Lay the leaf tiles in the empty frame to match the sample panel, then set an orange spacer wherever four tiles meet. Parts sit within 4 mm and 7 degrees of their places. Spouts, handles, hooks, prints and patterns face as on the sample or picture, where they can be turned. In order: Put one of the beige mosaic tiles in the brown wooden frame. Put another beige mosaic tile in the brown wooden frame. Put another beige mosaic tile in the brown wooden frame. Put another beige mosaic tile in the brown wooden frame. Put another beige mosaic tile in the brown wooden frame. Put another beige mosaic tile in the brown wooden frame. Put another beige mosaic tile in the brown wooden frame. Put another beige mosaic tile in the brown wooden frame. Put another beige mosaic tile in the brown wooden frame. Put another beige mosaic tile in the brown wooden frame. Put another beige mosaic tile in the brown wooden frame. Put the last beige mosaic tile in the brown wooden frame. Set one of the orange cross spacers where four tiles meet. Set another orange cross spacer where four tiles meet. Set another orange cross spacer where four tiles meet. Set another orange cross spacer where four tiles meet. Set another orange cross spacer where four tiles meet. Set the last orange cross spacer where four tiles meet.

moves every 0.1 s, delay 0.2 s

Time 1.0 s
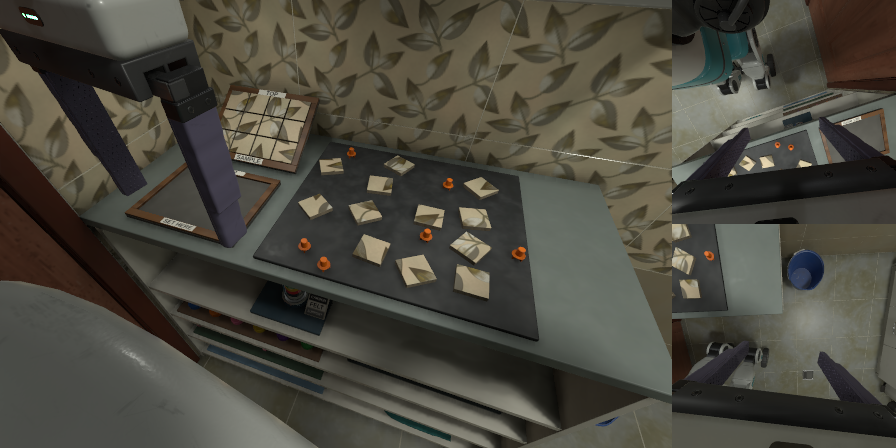C546 R619565265500600500587500450128e625509191 L464551303500600500413500549128e392491284 E530546

hold
B502500495
B509500482
B517499465
R502501500 B524499450
L502500501 B529499441
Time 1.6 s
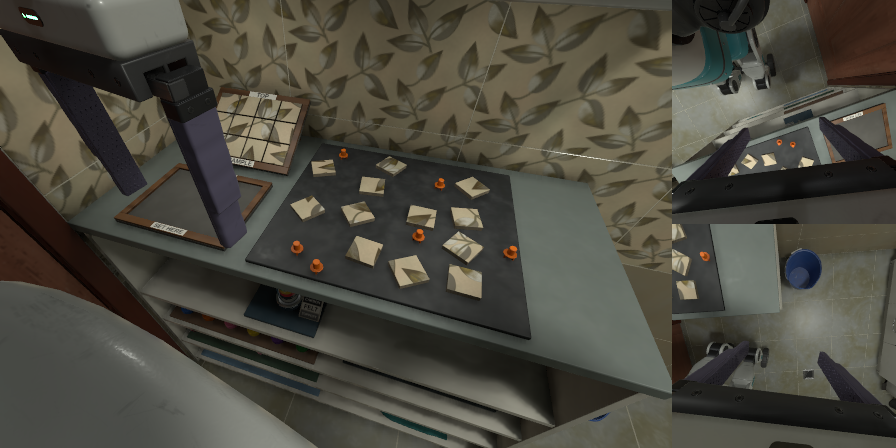C546 R619564265500600500587500450128e625509192 L464551303500600500413500549128e391491282 E530546

B531498437
B531498437
B527499443
B521499455
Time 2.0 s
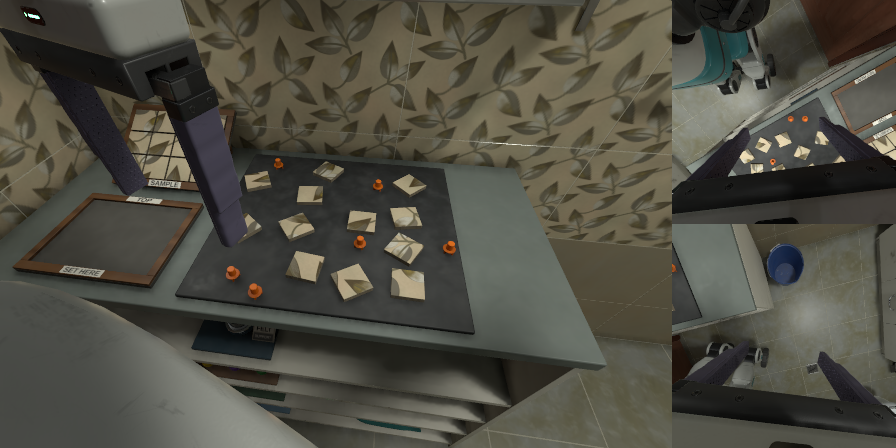C546 R619565264500600500587500450128e624509192 L464551303500600500413500549128e390491280 E530546

L499500499 B514499471
B506500488
R499500501 L499500499
L498500499
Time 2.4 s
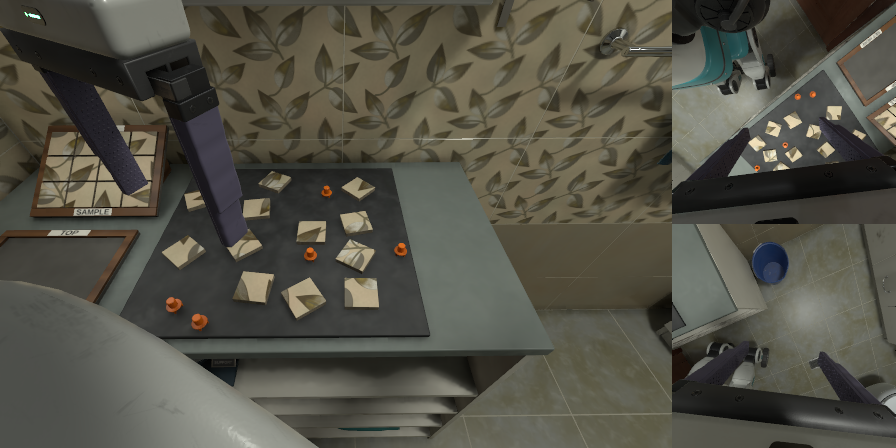C546 R619565264500600500587500450128e624509190 L464551303500600500413500549128e391491284 E530546

hold
hold
hold
hold
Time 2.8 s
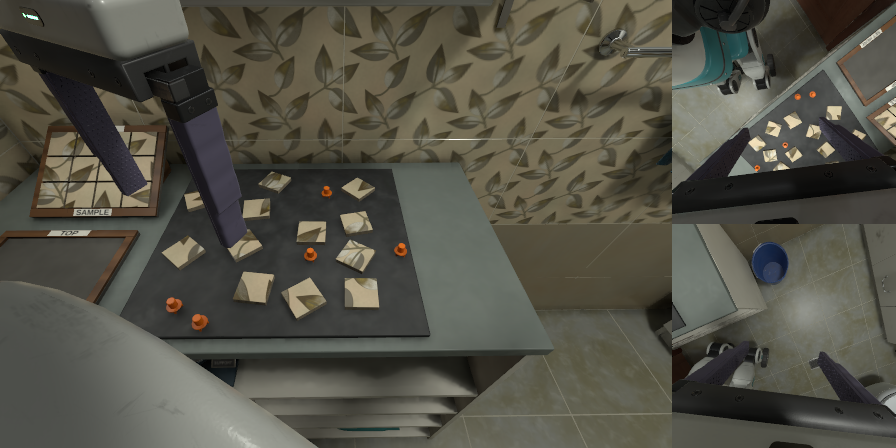C546 R619565265500600500587500450128e625509191 L464551303500600500413500549128e392491284 E530546

E501500
E517495
E545486
E574478
E589473
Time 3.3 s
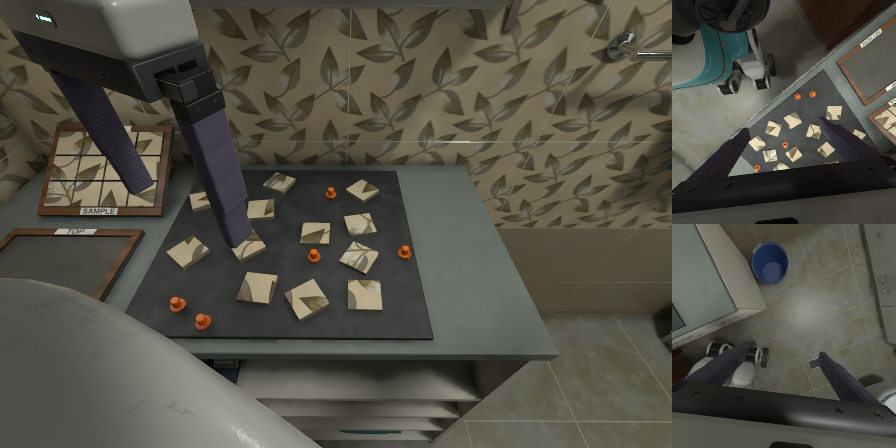C545 R620565260500600500585500447128e623509186 L467551305500600500415500553128e394491288 E532545

E582475
E556483
hold
hold
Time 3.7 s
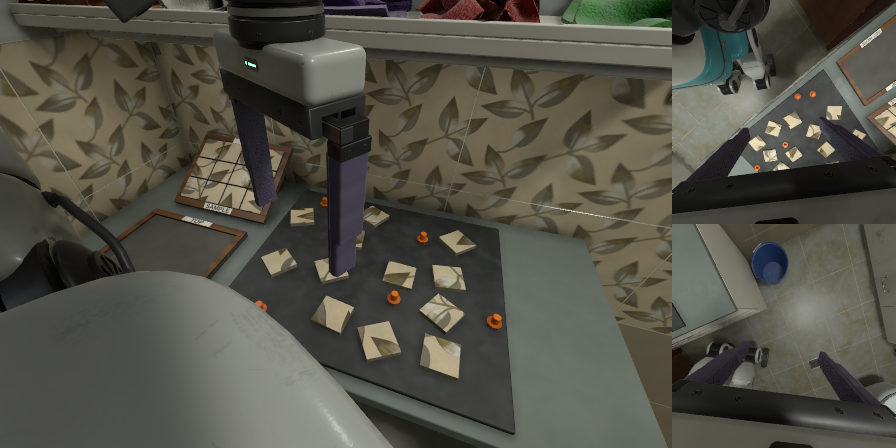C539 R623567216500600500561500421128e600512146 L495553311500600500438500579128e421494321 E552539

hold
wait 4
L500500501
L500500503500499499500
L499501506500497499500
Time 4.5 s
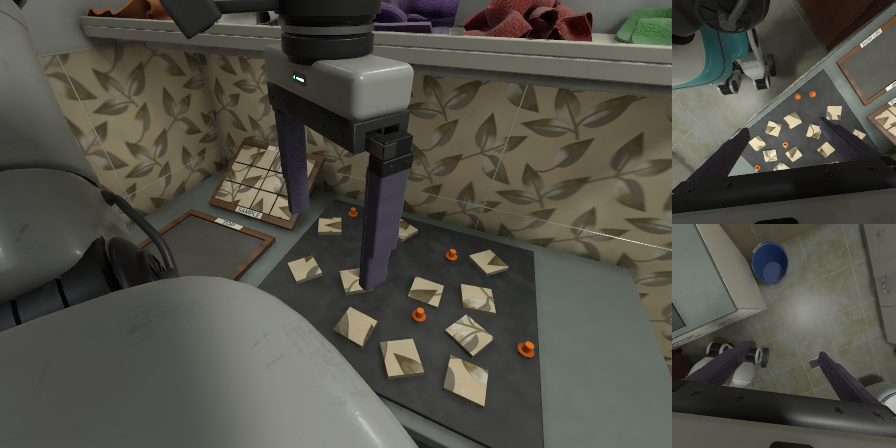C538 R622568208500600500556500417128e595512139 L500554311500600500444500583128e427494326 E556538

L499501509499496498500e493506500
L499502511499495497500e491507499
L498503514499493497500e490510500
L497504517499492497500e489513501
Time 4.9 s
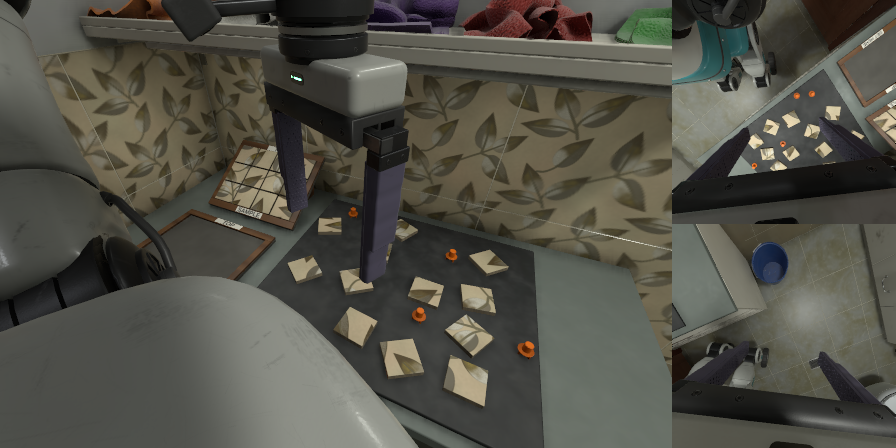C538 R622568208500600500556500417128e595512139 L500554314502600499441502580128e425496327 E556538

L497505518499492496500e488516502
L497507519498491496500e488518503
L497509520497491496500e489520504
L497512521497491496500e489522504
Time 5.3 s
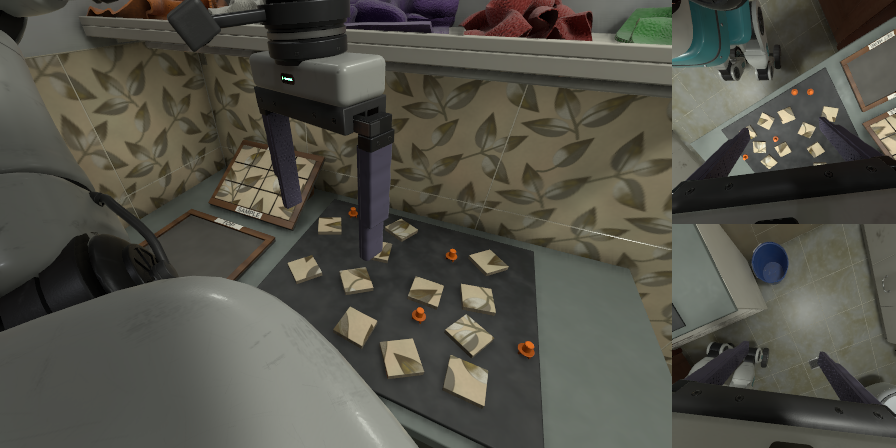C538 R622568208500600500556500417128e595512139 L499556321508600498432507573128e420502327 E556538

L498514521497491497500e491524506
L499517519497491497500e494526507
L500520517497492498500e497526508
L501522516497493498500e499526508
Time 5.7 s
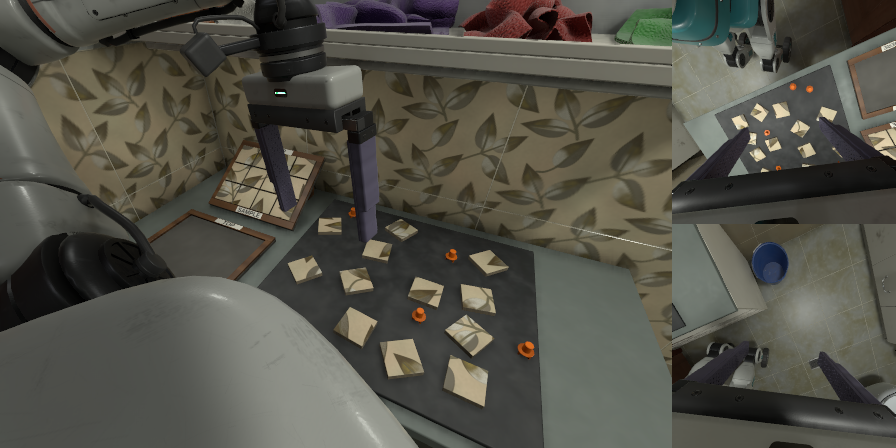C538 R622568209500600500556500417128e595512139 L498561330515599494423515562128e416513330 E556538

L503524514497495499500e503526510
L506525512497496500500e505525511
L508526510497497501500e508524512
L510525508498498501500e512523513
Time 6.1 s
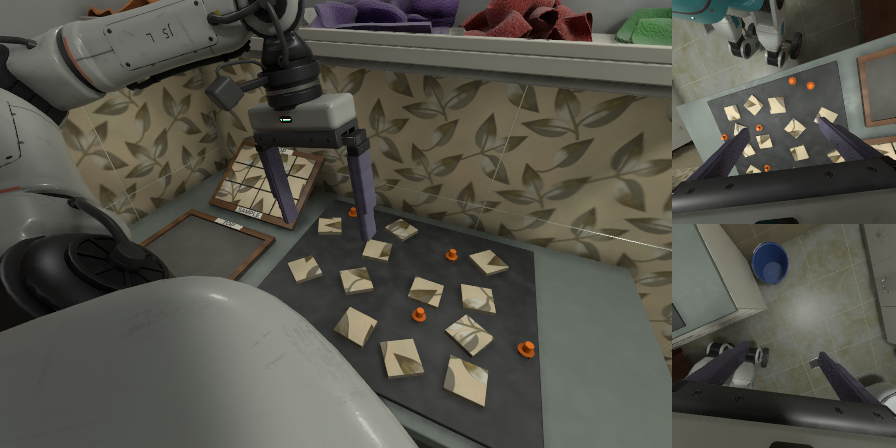C538 R622568209500600500556500417128e595512139 L499571337519598490418521553128e415525333 E556538

L511525506499499502500e514521514
L512524505500500503500e516517513
L512523505501500503500
L512522504502501504500
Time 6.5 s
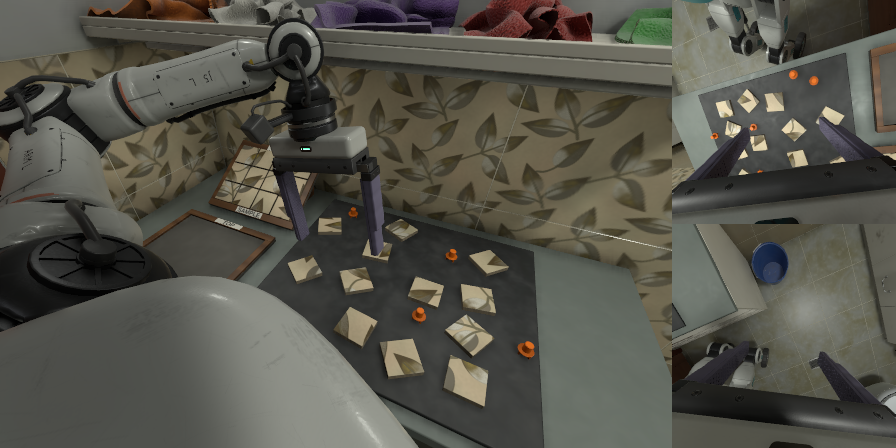C538 R622568208500600500556500417128e595512139 L503582341517598486416522549128e419535339 E556538

Re500500501 L512519503503502504500e519509511
L511517503503502504500e518505510
Re500499501 L510514505504502504500e517501508
L508513504504502504500e516501507
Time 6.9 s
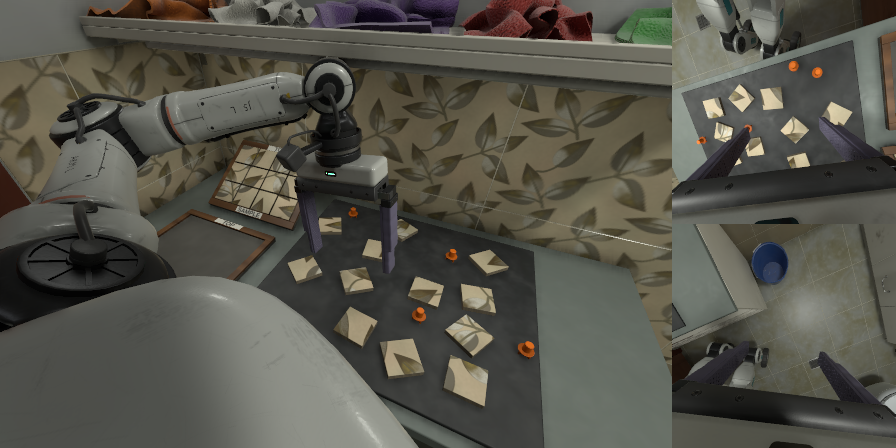C538 R622567209500600500556500417128e595512139 L508592343511599488415516551128e428540344 E556538

L507510505504502503500e514500507
L505510504504502504500e512499506
L505507505504501503500e510498505
L504505504503501502500e508498504
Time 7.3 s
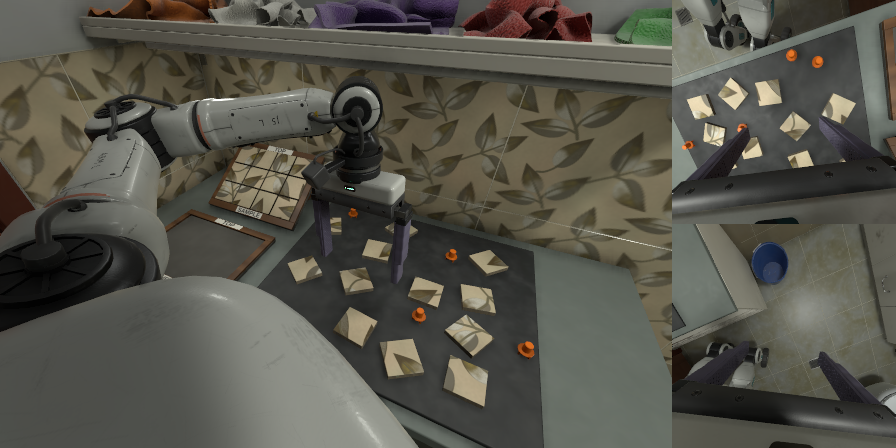C538 R622568209500600500556500417128e595512139 L512598345505600494416507554128e435541348 E556538

L502503503503501502500e506498503
L502502502
L501501501
hold
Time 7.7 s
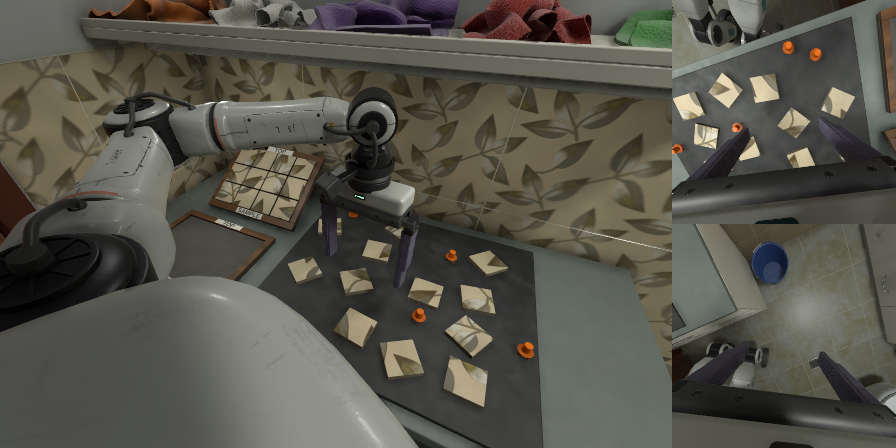C538 R622568209500600500556500417128e595512139 L514601347500600499417501556128e439541349 E556538

hold
L502510506501499500500
L506519515501496500460
L512515529500491500460
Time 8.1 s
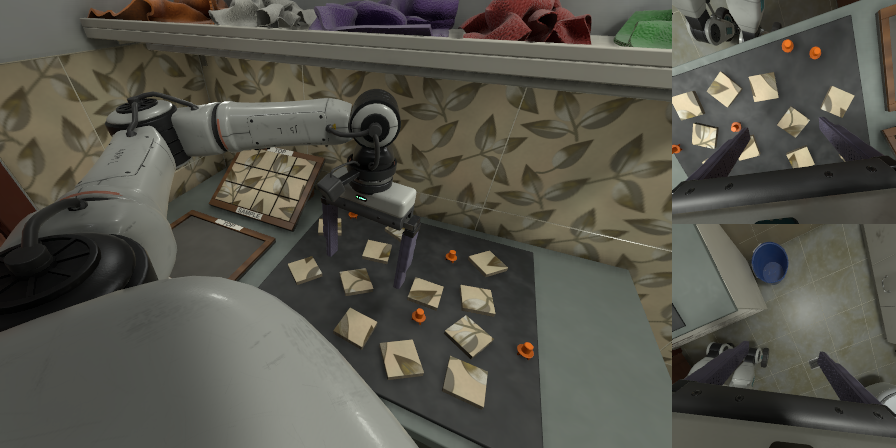C538 R622568209500600500556500417128e595512139 L514601347500600500417500556128e439541349 E556538

L516505540500488500460
L517501545500487500500e521499506
L517502543501487500460e521498505
L513502533502490500500
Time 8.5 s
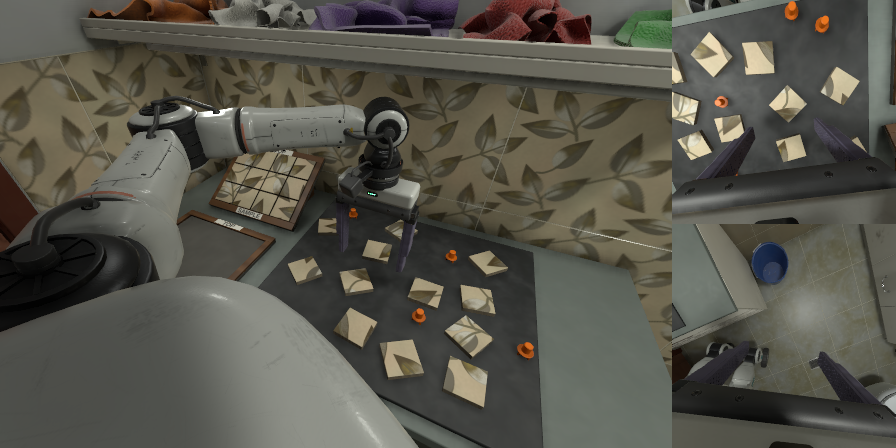C538 R622568208500600500556500417128e595512139 L520607361500600499410500543099e444542351 E556538

L508502520501494500500
L503500510
L501500503501499499500
hold
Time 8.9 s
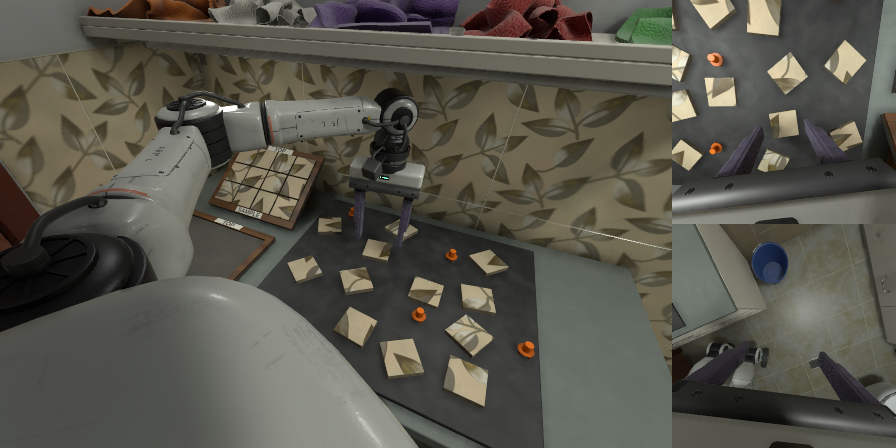C538 R622568208500600500556500417128e595512139 L525607374499600499405499531070e453541353 E556538

hold
hold
hold
L500508500
L500516500
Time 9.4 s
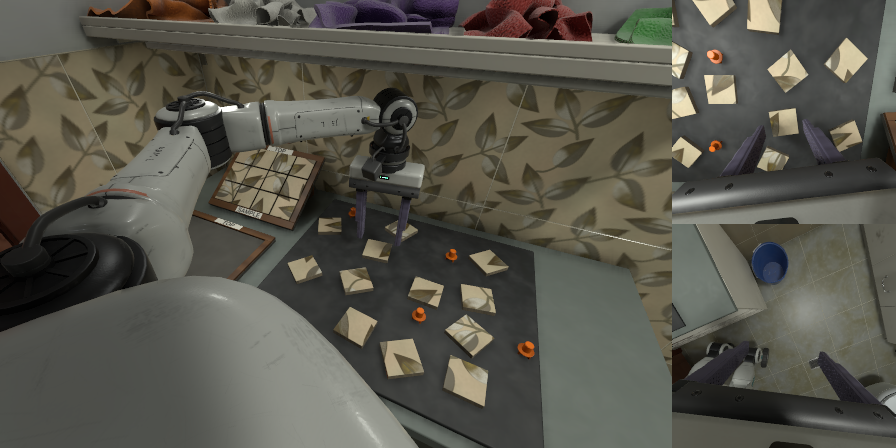C538 R622568209500600500556500417128e595512139 L525607374500600500405500531070e453541353 E556538

L500517500
L500513500
L500509500
L500505500500500500479
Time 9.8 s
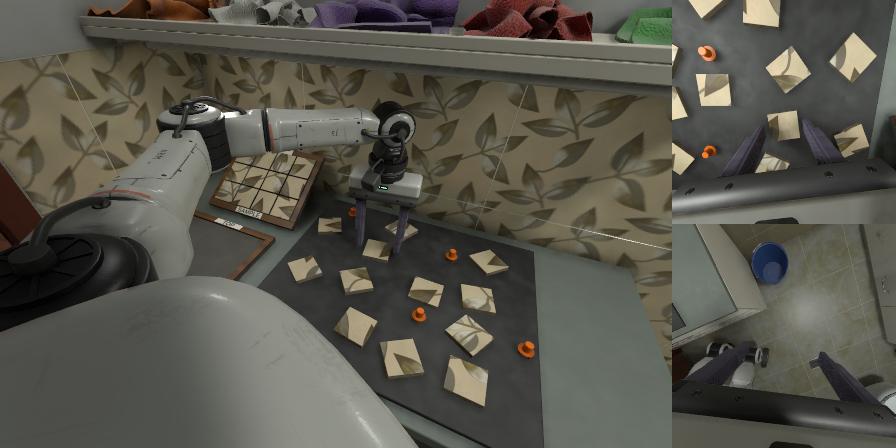C538 R622568208500600500556500417128e595512139 L525613374500600500405500531070e453543352 E556538

L500503500
hold
hold
hold
